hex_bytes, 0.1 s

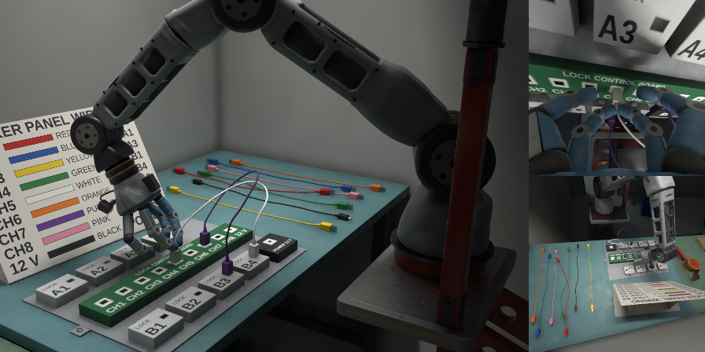R -182 485 1049, 51 85 -16, 30 0 95, 47, tips 18 -31 131, 18 32 130, -18 9 147, -18 -9 148. Base. Camera 533, 0 31 95, 100 -1 0

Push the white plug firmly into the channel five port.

800800800800800800A0780080080080080080080081D8058007D8802800800800
